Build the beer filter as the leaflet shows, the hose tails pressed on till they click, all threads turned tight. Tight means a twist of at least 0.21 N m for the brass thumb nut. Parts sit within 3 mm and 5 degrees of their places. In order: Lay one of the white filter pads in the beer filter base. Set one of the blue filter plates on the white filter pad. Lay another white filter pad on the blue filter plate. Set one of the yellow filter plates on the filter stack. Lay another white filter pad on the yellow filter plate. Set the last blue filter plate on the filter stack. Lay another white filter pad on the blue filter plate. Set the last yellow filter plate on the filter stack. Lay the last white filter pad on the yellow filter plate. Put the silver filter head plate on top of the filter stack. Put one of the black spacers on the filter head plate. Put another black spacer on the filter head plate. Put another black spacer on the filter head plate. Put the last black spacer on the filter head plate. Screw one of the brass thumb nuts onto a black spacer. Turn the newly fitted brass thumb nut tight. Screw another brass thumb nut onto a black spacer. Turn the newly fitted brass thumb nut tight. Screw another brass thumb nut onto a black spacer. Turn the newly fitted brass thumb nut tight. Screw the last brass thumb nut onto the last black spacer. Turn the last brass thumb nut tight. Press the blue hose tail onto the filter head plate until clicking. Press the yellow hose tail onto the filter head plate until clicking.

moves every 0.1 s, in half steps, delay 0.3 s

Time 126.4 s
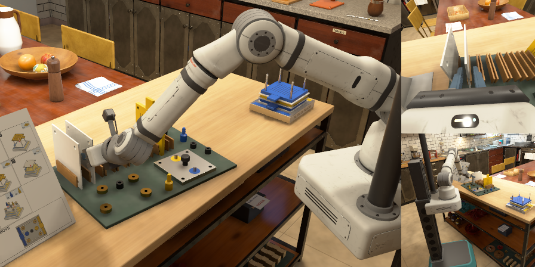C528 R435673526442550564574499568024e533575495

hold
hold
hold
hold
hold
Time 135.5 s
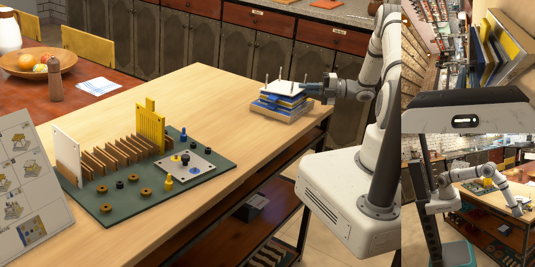C528 R599672659401508513508600501008e646590599

R560490491503500499520
R537482490506500499500
R499466487511500498500
R463448484520500494500
R435438480527500491500
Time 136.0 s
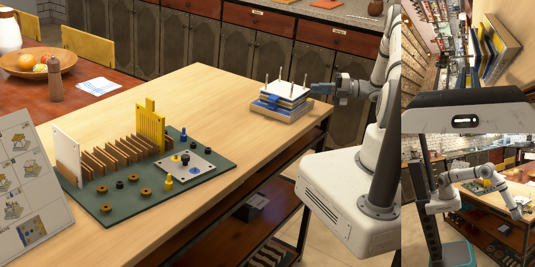C528 R610671657401508513508600502014e652590598

R416436480528500489500
R407442479528502489500
R402448478529506488500
R401458470527508487500
R402470461527508484500
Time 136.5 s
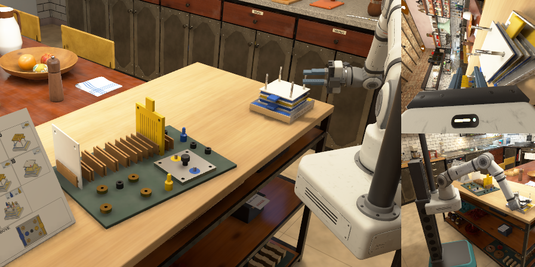C528 R597657653402512515515597521028e646574594

R402480452525508483500
R404488446525510483500
R406492443523510482500
R408496439523510479500
R409498438521512478500
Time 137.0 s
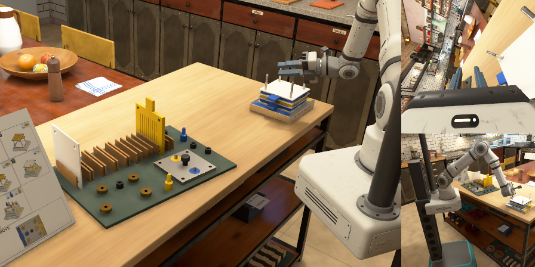C528 R572649644405520526529586541028e629556586

R412498434520512480500
R414498431520512480500
R416498430519510477500
R418500428519510477500
R419500427519510477500
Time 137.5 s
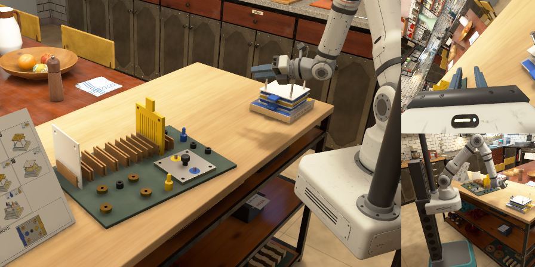C528 R550648628413530540548570553028e610544574

R421500423519508477500
R425498421518506476500
R426498419518504476500
R427502418518504476500
R428502416518502476500
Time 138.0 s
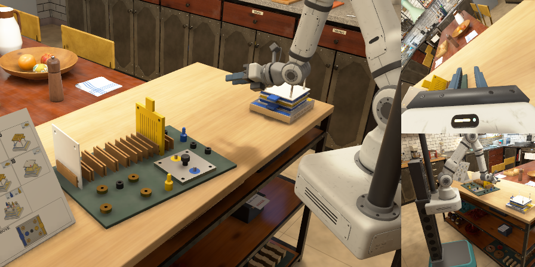C528 R529648609424539552565548559028e591536558

R432504414516500475500
R435504411516500475500
R437506410515498476500
R439508409515496476500
R444512412514496478500
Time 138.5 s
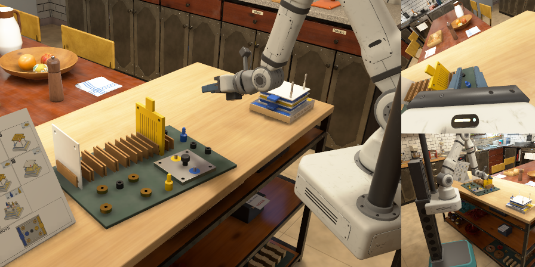C528 R511649588434546560574523563028e577533538

R453510425512496481500
R468510446509496487500
R483504470
R495502490501498498500
hold
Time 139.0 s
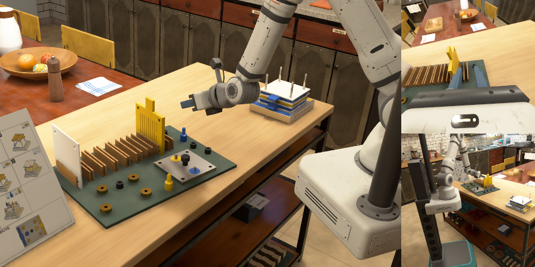C528 R497651567442550564574501567028e566535521

hold
hold
hold
R486498503
R467496507
R439494513
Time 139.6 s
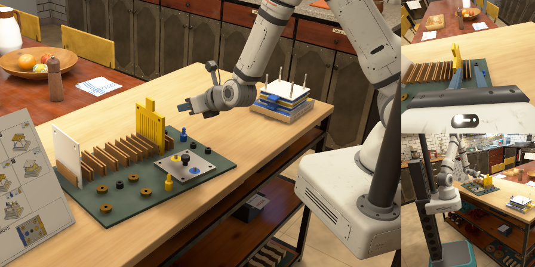C528 R496652565442550564573499568028e565535519

R419494519
R414498523
R423506527
R442514532
R456522536
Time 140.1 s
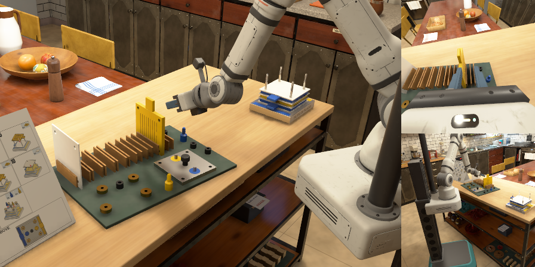C528 R485651567442550564573499568028e562538520

R468522532
R477518525
R487508513
hold
hold
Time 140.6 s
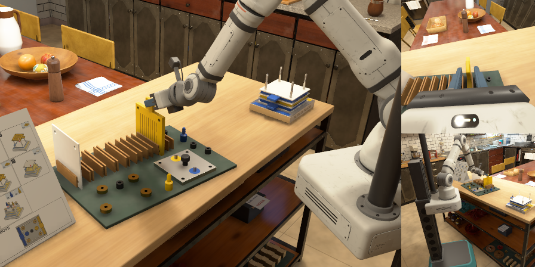C528 R472655574442550564573499568028e554546524

R503500499500500500472
hold
R500500500
hold
hold
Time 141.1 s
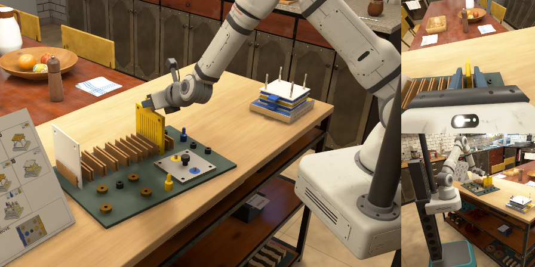C528 R469656577442550564573499568027e553548525

hold
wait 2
R500484500
R500466500
R501444498
R503430499499500502500
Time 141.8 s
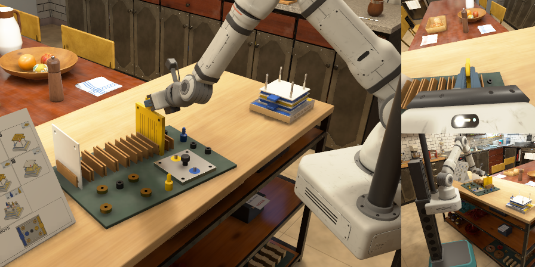C528 R469656577442550564573499568010e553548525

R509424508500500504500
R519428522499500509500
R538442545496502514500
R555456570492504521500
R568474586489504524500
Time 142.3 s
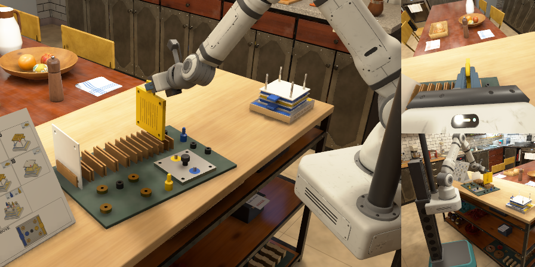C528 R470641578441550563573500568010e560540523

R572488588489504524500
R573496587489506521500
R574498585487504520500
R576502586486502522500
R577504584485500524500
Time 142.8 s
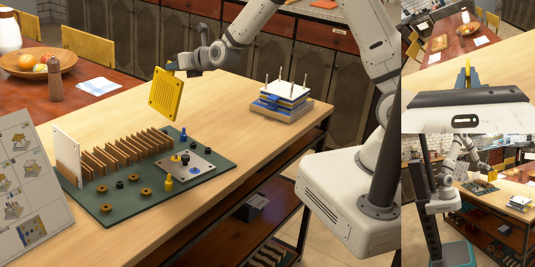C528 R485634596434543561573519565010e572533531

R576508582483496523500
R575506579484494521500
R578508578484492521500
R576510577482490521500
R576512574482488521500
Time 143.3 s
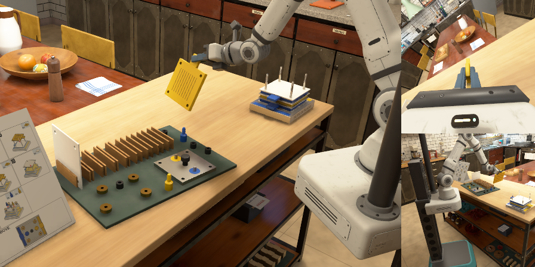C528 R504635617426538556567542561010e582534546

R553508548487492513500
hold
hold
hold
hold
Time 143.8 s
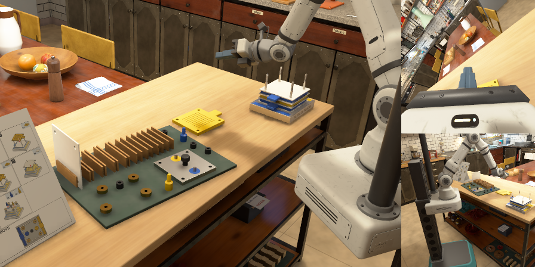C528 R520637634417533545555559559000e593538562

R500504500502498497540
R498508496505498492540
R497514498512496481540
R493520496514494474540
R492524495518492469536
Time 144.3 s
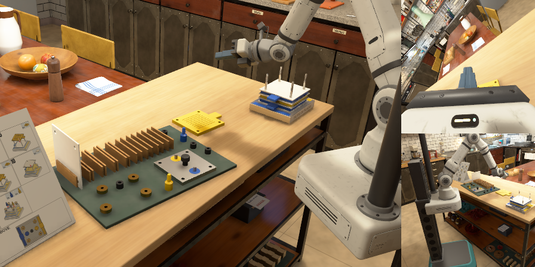C528 R520637633417534545556558560003e593539562

R493528496519492467500
R495528497520490465500
R496528495520490465500
R496528495517490466500
R496528495517492466500
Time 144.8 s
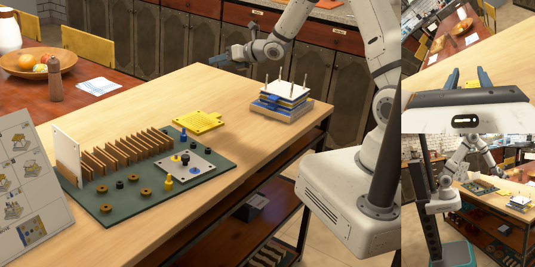C528 R519643632424546546563534570048e591538560

R495528497517490466500
R497528498517490466500
R497526501515490465500
R498526499514488464500
R497524501513486465500
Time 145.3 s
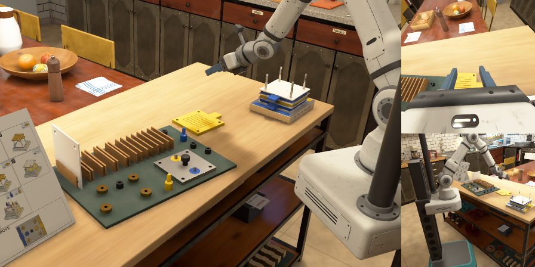C528 R517650631436560548562503579052e587539558

R499526502511486464500
R501526503510484466500
R499524502508482465500
R501524506505480465500
R501522506502480468500
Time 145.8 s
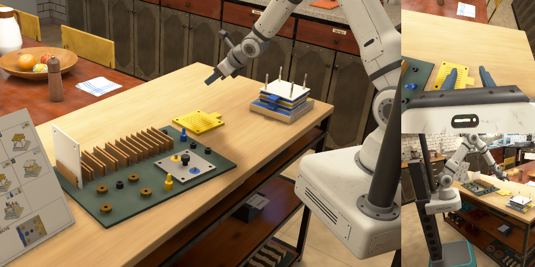C528 R517657632451572549549477584052e583540557

R503518507501484477500
R501510503500488486500
R502506501499490490500
R499504502498490492500
R501506503497490493500
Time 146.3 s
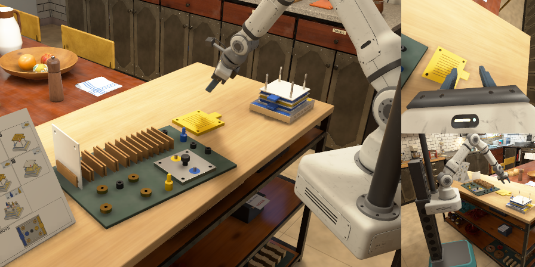C528 R517662633462581545529465589052e579544559

R502508504497490493500
R504510505498486489500
R503516507495478482500
R505520508492472479500
R507522512490468479500
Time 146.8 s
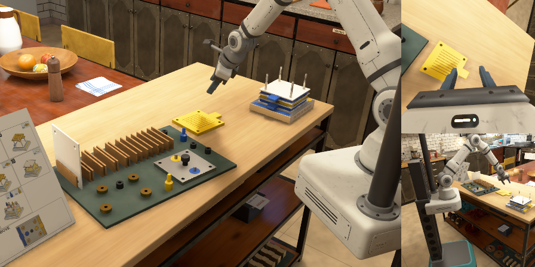C528 R517664633466585540517464592052e578545560

R508522510489466481500
R508522510488466485500
R509522508487464487500
R512522510487464487500
R512522510486464489500
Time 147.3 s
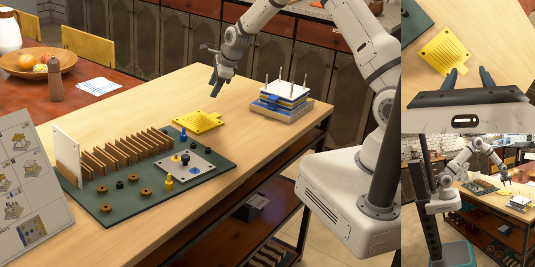C528 R519670635472593525487471595052e577550565

R511522509485466490500
R512522510485464490500
R512522510485464490500
R513522509485464493500
R513520509485466493500
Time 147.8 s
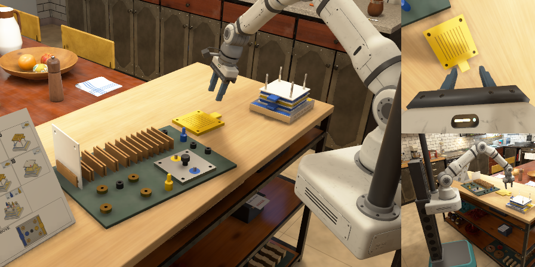C528 R521675638477597505456485589052e577559573

R513516506487472494500
R508510505492482495500
R505506503497490498500
hold
hold
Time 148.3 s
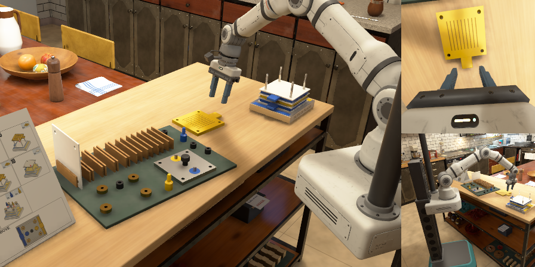C528 R525680640484598487432499573052e576571581

hold
R498510496
R495524492
R491540487
R488548485
R490548486
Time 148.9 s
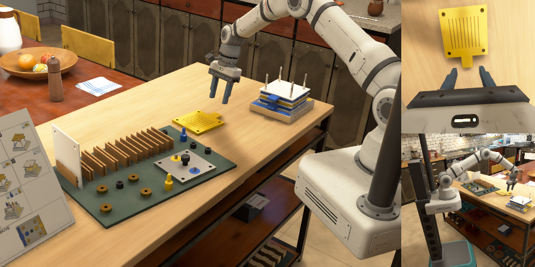C528 R525681640485598486430500572052e576573582

R492542490
R494532494
R495524497500500500500
R498514499
hold
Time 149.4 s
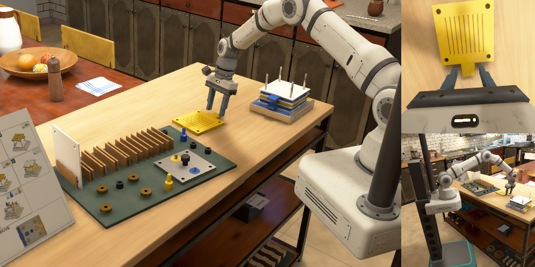C528 R523692637485598486430500572052e573579583

hold
R501500498500500500460
R501500498500500500460
R500500500500500500460
R500500500500500500460
